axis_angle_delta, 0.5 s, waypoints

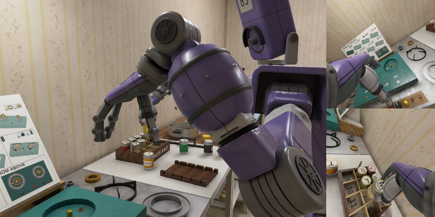R 650 -243 1001, -1 0 -100, 83 56 -1, 24, tips 16 20 124, 16 74 125, 7 45 63, -10 43 55. L 370 443 1146, 0 0 -100, -100 0 0, 96, tips 15 12 123, 21 -106 124, 4 -106 125, -13 -107 122. Base. Camera 124 882 1292, 36 -92 -17, -93 -36 -1

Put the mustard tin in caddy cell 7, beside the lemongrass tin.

right position: 0.7 0.2 -0.6; rotation: -0.23 -0.94 -0.27 0.5; gripper: 0.9; thumb: 0.1 1.7 -0.4; index: 0.2 -1.8 -0.4; middle: 0.0 0.0 0.0; ring: 0.0 0.0 0.0
left position: 0.0 0.0 0.0
base: 0.0 0.0 0.0
